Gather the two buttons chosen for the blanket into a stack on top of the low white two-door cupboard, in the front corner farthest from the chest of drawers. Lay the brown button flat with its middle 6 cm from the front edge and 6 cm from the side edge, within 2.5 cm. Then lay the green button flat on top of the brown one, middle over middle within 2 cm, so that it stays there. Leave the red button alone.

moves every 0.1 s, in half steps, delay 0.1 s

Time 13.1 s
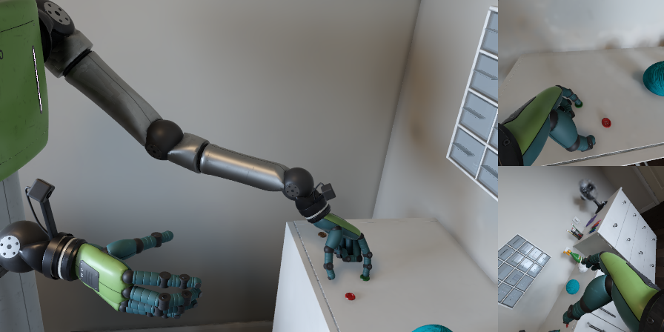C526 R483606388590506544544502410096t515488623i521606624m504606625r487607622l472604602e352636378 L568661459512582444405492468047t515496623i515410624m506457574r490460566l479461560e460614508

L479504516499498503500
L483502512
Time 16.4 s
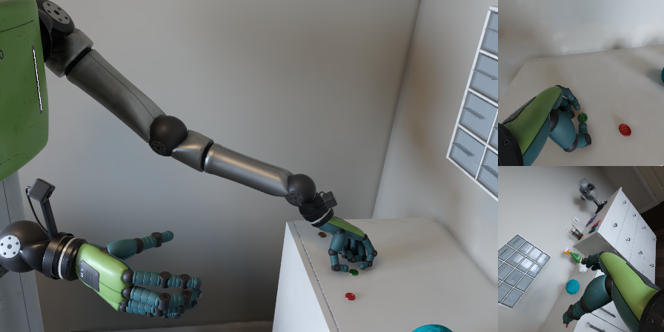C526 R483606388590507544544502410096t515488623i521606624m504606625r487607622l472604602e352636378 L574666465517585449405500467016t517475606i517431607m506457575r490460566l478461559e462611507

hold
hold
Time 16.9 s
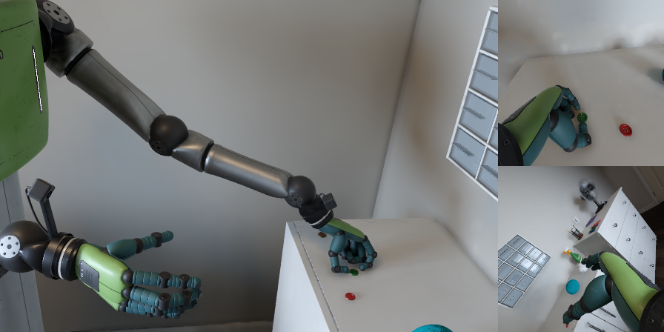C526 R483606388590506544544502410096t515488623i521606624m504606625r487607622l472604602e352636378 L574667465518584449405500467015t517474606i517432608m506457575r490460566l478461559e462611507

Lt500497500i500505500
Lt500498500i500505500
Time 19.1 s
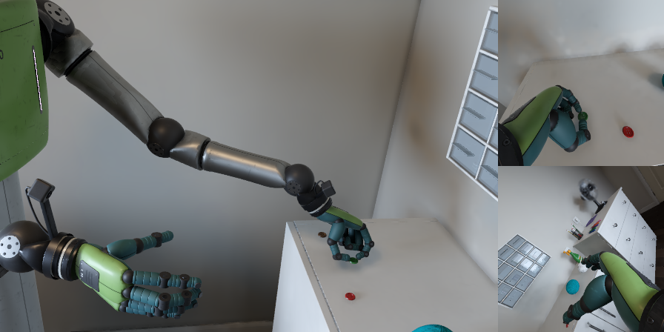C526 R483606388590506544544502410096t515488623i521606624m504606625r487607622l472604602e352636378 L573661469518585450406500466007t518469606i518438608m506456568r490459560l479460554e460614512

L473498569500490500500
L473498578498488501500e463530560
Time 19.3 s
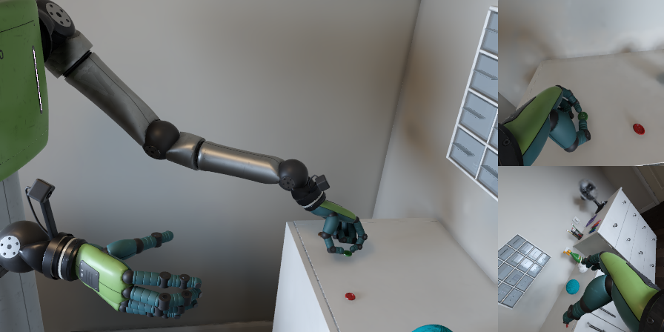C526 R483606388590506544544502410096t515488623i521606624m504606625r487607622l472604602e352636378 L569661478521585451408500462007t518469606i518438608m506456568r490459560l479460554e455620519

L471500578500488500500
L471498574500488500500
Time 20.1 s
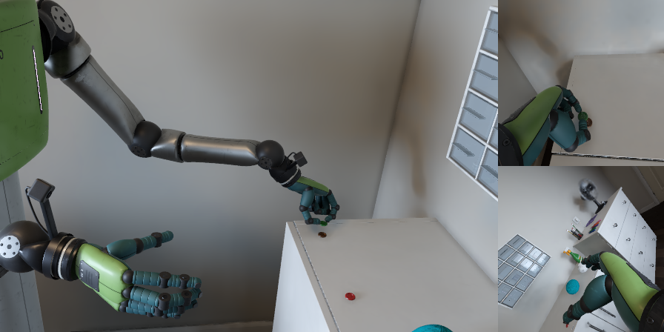C526 R483606388590507544544502410096t515488623i521606624m504606625r487607622l472604602e352636378 L560660503527585454413500450007t518469606i518438608m506456568r490459560l479460554e443627535

L495500513
L498500505
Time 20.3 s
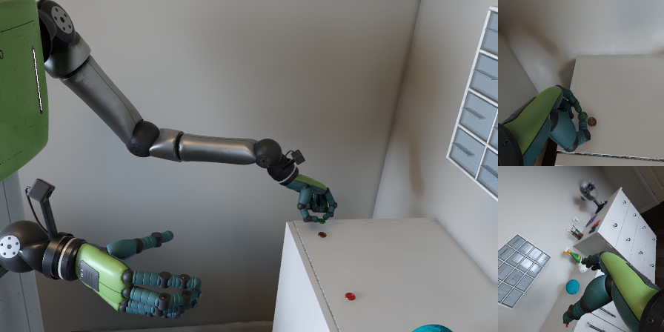C526 R483606388590507544544502410096t515488623i521606624m504606625r487607622l472604602e352636378 L559660505527584453414500450007t518469606i518438608m506456568r490459560l479460554e442627537

hold
hold
L503502488
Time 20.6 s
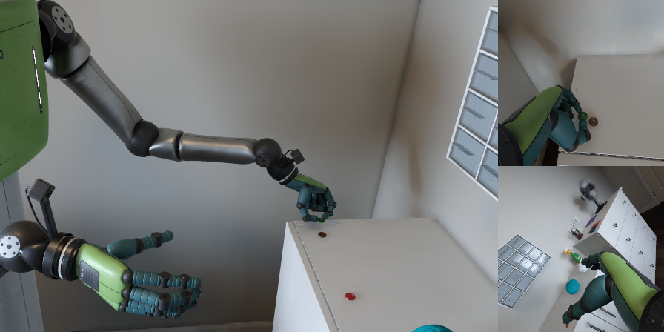C526 R483606388590507544544502410096t515488623i521606624m504606625r487607622l472604602e352636378 L559660505527584453413500450007t518469606i518438608m506456568r490459560l479460554e442627537

L506504478
L507510475
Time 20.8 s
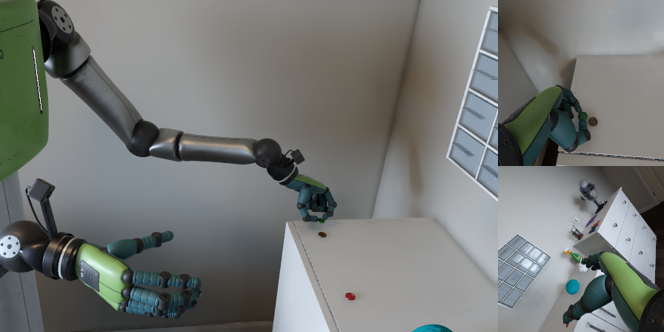C526 R483606388590507544544502410096t515488623i521606624m504606625r487607622l472604602e352636378 L560660503527584453413500450007t518469606i518438608m506456568r490459560l479460554e442627535

L506518478501502502500
L502520486
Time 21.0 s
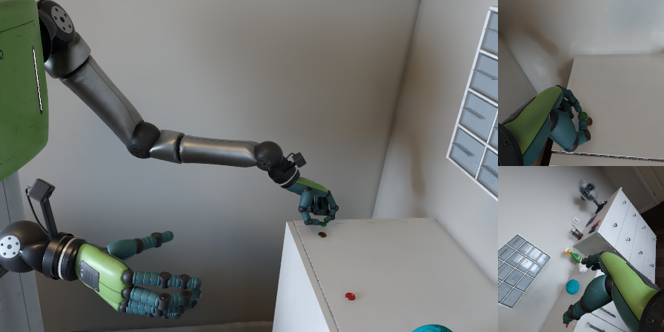C526 R483606388590507544544502410096t515488623i521606624m504606625r487607622l472604602e352636378 L560662501527584453413500450007t518469606i518438608m506456568r490459560l479460554e443627533

L502518495
L500516500
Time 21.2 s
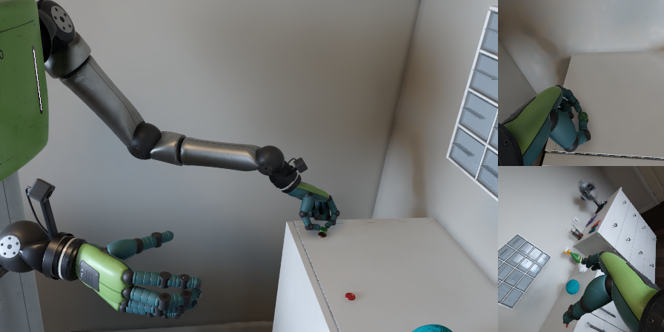C526 R483606388590507544544502410096t515488623i521606624m504606625r487607622l472604602e352636378 L561664500526585453413500451007t518469606i518438608m506456568r490459560l479460554e443627533

L500510500
L500506500
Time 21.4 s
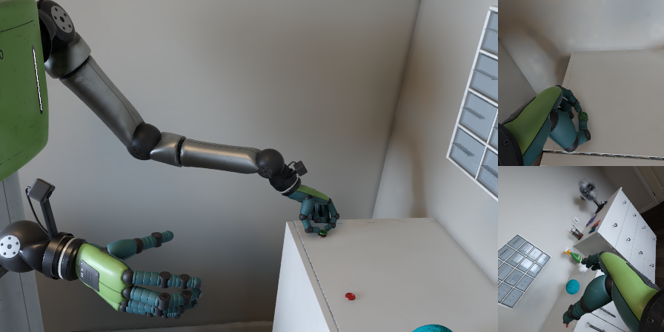C526 R483606388590506544544502410096t515488623i521606624m504606625r487607622l472604602e352636378 L561666500526585453413500451007t518469606i518438608m506456568r490459560l479460554e443627532

hold
hold
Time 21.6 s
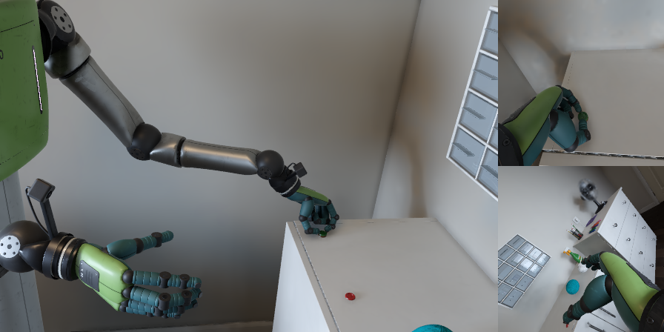C526 R483606388590506544544502410096t515488623i521606624m504606625r487607622l472604602e352636378 L561666500526585453413500451007t518469606i518438608m506456568r490459560l479460554e443627532

hold
hold
hold
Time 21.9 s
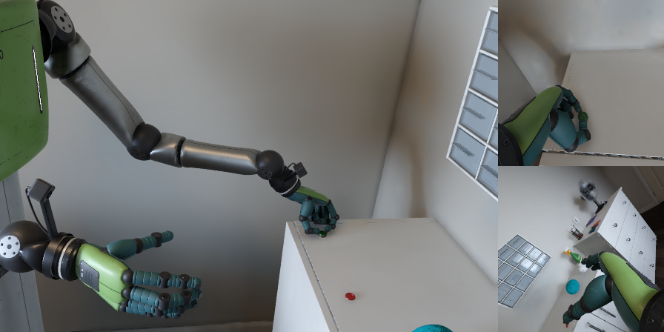C526 R483606388590507544544502410096t515488623i521606624m504606625r487607622l472604602e352636378 L561666500526585453413500451007t518469606i518438608m506456568r490459560l479460554e443627532

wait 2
Lt499499499i500502499
Lt499500500i500501500
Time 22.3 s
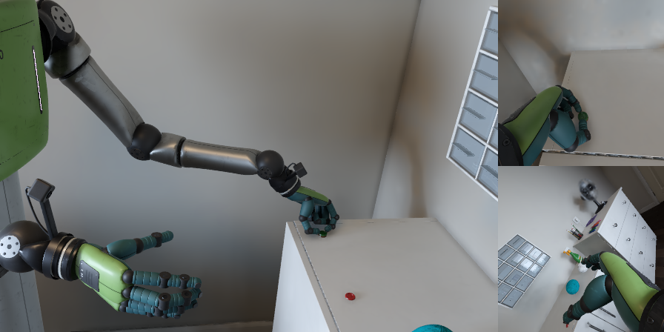C526 R483606388590507544544502410096t515488623i521606624m504606625r487607622l472604602e352636378 L561666500526585453413500451007t518469606i518438608m506456568r490459560l479460554e443627532

Lt500501500i500499500
Lt500502500i500498500
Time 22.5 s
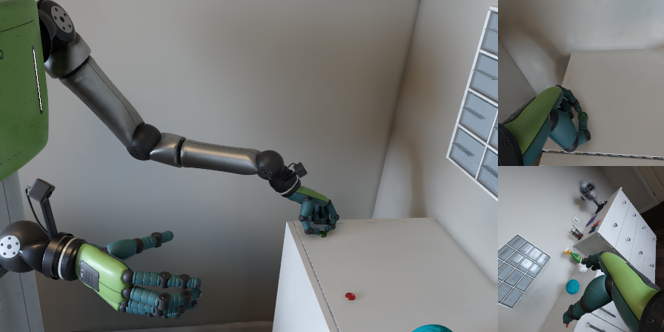C526 R483606388590507544544502410096t515488623i521606624m504606625r487607622l472604602e352636378 L561666500526585453413500451008t518470607i518438608m506456568r490459560l479460554e443627532

Lt500503500i500497500
hold
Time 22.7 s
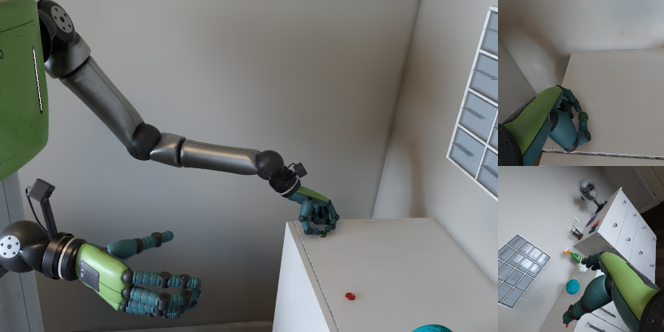C526 R483606388590507544544502410096t515488623i521606624m504606625r487607622l472604602e352636378 L561666500526585453413500451010t518471606i518436608m506456568r490459560l479460554e443628532

Lt500502500
Li500499500
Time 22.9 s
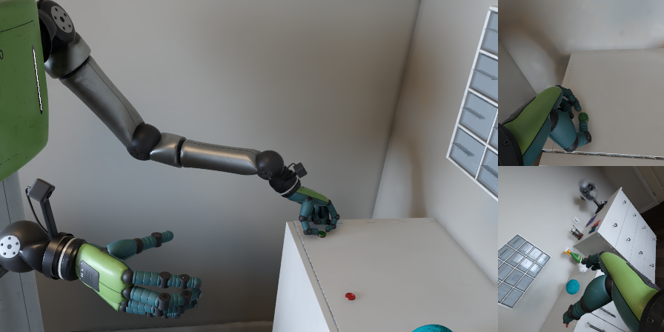C526 R483606388590507544544502410096t515488623i521606624m504606625r487607622l472604602e352636378 L561666500526585453413500451012t518473606i518435608m506456568r490459560l479460554e443628532

L500494500t499504500i499496500m500500501r500500501l500500501
L500484500t499502500m500500503r500500502l500500502
L498470501t499503500i499496500m500500505l500500503
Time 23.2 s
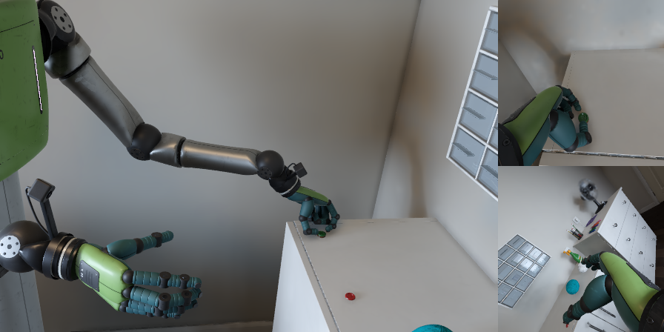C526 R483606388590507544544502410096t515488623i521606624m504606625r487607622l472604602e352636378 L561666500526585453413500451014t518474606i518434608m506456568r490459560l478460554e443627532

L492456501t499507501i499492500r500500502
L481444502500504500500t498512505i498488505m500500503r500500502e492498527
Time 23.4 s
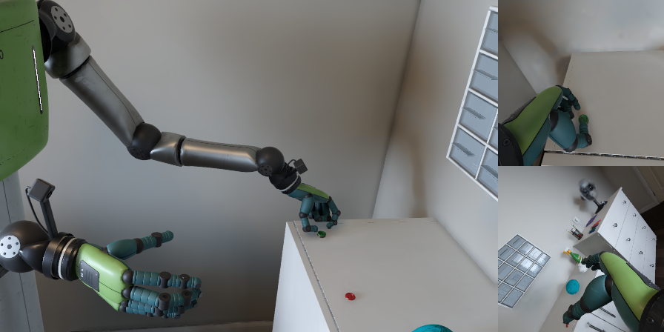C526 R483606388590507544544502410096t515488623i521606624m504606625r487607622l472604602e352636378 L560661500526585453413500451018t517476606i517430608m506457572r490459562l478460556e443627534

L467438504500508500500t497514510i498488509l500500502e485498540
L457438506500512500500t498510509m500500501r500500502
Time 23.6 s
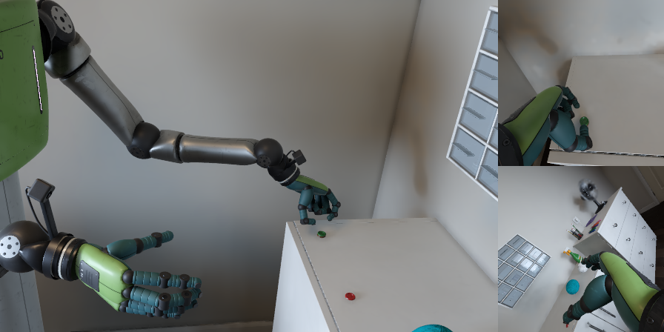C526 R483606388590506544544502410096t515488623i521606624m504606625r487607622l472604602e352636378 L559656500526585453412500452026t516482608i516425609m506457573r490459563l478460557e443627535

L455444507500512500500t498505505i499495505r500500502
L459450507500512500500i500497502l501501501
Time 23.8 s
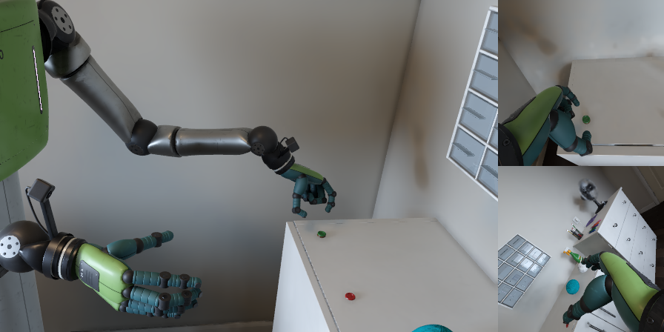C526 R483606388590506544544502410096t515488623i521606624m504606625r487607622l472604602e352636378 L554650500524585452411500455038t515490615i515417616m506457574r490459564l478460558e440627540

L465460505498510501500r500500502
L470466502498508501500t501500500
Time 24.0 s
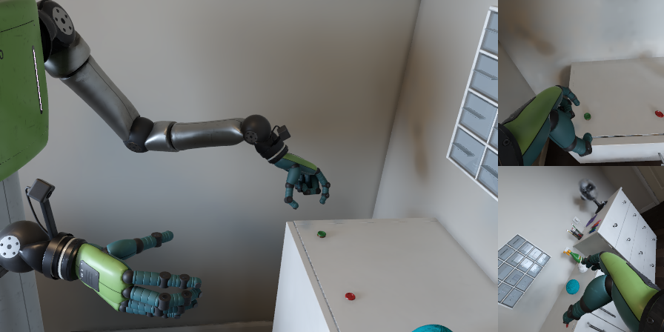C526 R483606388590506544544502410096t515488623i521606624m504606625r487607622l472604602e352636378 L549644501522585452409500459041t514492617i515415618m506457574r490459565l478460559e438627544

L477472502500506500500
L484480503500504500500
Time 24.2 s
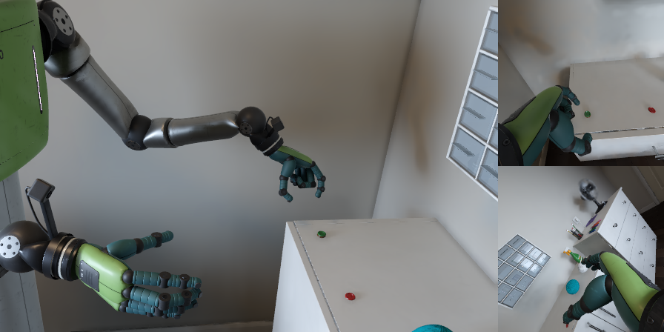C526 R483606388590506544544502410096t515488623i521606624m504606625r487607622l472604602e352636378 L546640501521584450408500462041t514491617i515415618m506457574r490460566l479461559e437627546

L492490501
hold
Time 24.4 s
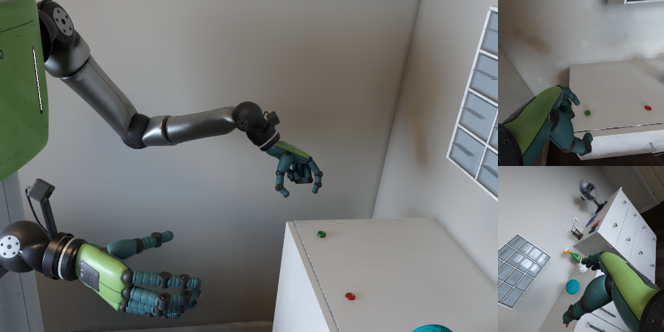C526 R483606388590507544544502410096t515488623i521606624m504606625r487607622l472604602e352636378 L543637501520584450407500463041t515491617i515415618m506457574r490459566l479461559e436627548

hold
hold
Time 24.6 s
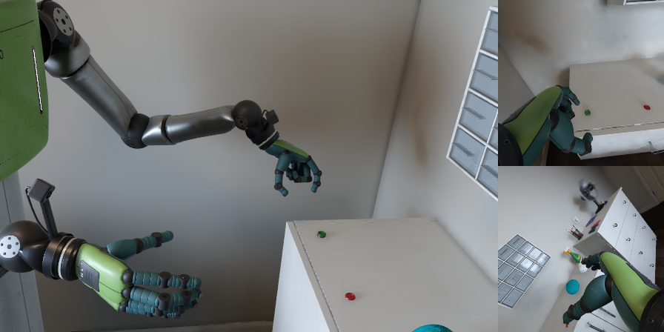C526 R483606388590507544544502410096t515488623i521606624m504606625r487607622l472604602e352636378 L543637501520584450407500463041t515491617i515415618m506457574r490459566l479461559e436627548

hold
hold
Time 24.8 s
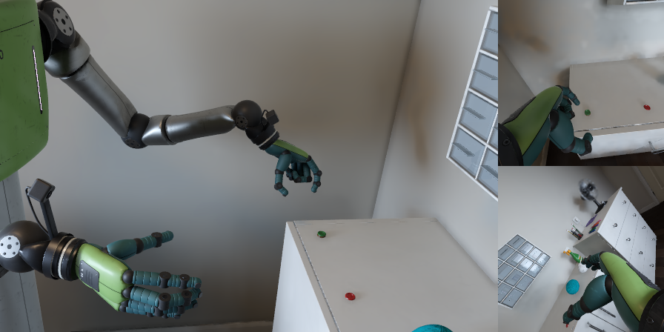C526 R483606388590507544544502410096t515488623i521606624m504606625r487607622l472604602e352636378 L543637501520584450407500463041t515491617i515415618m506457574r490459566l479461559e436627548

hold
hold
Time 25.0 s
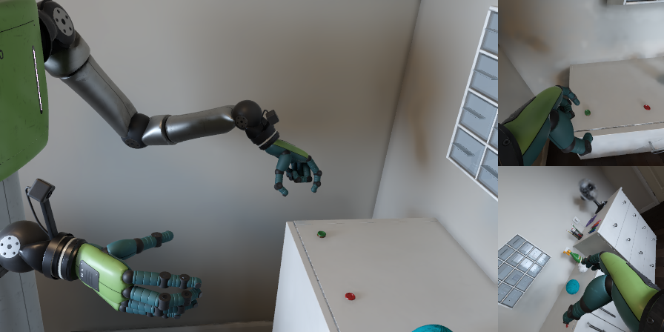C526 R483606388590507544544502410096t515488623i521606624m504606625r487607622l472604602e352636378 L543637501520584450407500463041t515491617i515415618m506457574r490459566l479461559e436627548

hold
hold
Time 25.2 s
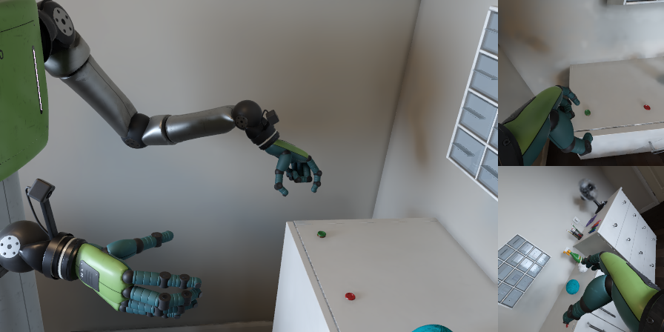C526 R483606388590507544544502410096t515488623i521606624m504606625r487607622l472604602e352636378 L543637501520584450407500463041t515491617i515415618m506457574r490459566l479461559e436627548

done
